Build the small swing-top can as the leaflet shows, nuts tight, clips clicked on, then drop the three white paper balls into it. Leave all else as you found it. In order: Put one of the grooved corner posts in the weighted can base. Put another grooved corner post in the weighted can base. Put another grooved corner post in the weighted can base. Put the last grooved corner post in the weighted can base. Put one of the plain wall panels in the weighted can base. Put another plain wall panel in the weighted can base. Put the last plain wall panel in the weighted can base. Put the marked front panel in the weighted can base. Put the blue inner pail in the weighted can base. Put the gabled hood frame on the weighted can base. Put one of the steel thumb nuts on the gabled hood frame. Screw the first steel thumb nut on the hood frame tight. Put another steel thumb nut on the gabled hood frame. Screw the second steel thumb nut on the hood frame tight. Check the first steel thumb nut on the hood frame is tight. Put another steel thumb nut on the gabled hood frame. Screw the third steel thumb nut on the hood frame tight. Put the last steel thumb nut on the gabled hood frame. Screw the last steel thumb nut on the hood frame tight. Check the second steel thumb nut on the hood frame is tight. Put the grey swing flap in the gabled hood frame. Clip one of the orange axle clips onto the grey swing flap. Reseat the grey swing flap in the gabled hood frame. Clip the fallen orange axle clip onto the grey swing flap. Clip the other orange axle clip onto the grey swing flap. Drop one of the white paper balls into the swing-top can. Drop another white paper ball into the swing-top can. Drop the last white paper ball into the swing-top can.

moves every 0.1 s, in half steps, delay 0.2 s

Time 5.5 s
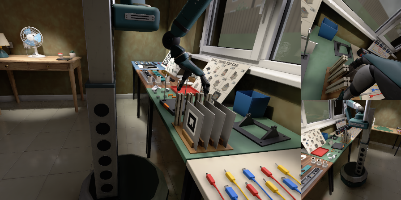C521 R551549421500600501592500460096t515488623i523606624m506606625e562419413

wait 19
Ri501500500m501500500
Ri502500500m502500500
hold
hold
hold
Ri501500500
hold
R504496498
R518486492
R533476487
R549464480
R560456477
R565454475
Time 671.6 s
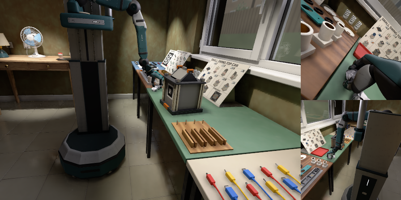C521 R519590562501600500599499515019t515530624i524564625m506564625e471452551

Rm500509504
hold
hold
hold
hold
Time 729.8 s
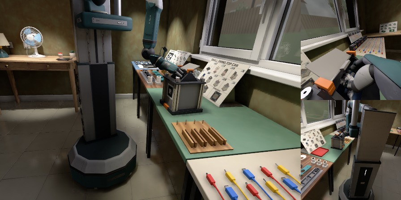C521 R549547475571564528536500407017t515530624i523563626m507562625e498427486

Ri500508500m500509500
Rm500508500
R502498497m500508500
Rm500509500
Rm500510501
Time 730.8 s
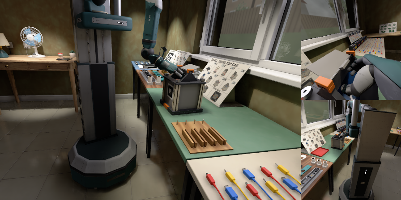C521 R548547474572564527536500407040t515518624i524575626m506572625e498427486

Rm500512501
hold
hold
R499492502
R488482497502502501500m499510500
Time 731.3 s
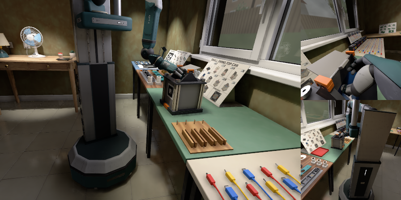C521 R548547474572564527536499407042t515518624i524575626m507575625e498427485

R476470493503504499500
R467464490501506498500
R460462489500506500500m500504500
R457460491502506501500t500492500i500508500m500502500
R457454491500508500500t500484500i500517500m501508500
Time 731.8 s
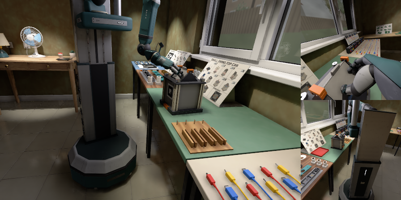C521 R541540471573564524532500405047t515518624i524575626m506585625e496422483

R454448487500508500500m501507500
R454442487500508500500
R454440487500508500500
R454438487500508500500
R454440487500510500500
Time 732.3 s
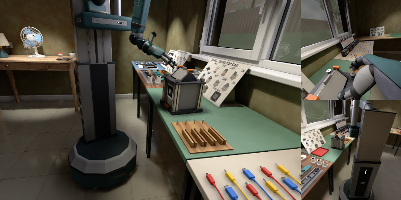C521 R529526468574564519525500403074t515503624i524591626m507592625e490408480

R464452491500508500500
R474466492500506500500
R489482496
hold
R500500500
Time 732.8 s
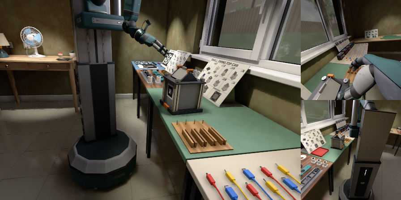C521 R519513465575564514519500402075t515502624i524592626m507592625e480394480

hold
hold
hold
hold
hold
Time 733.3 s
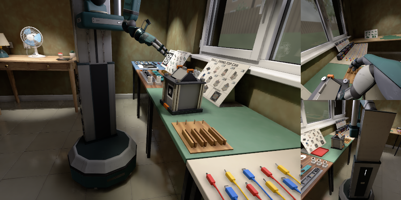C521 R519513465575564514519500402075t515502624i524592626m507592625e480394480

hold
hold
hold
hold
hold
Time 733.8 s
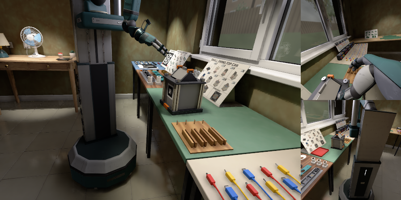C521 R519513465575564514519500402075t515502624i524592626m507592625e480394480

done
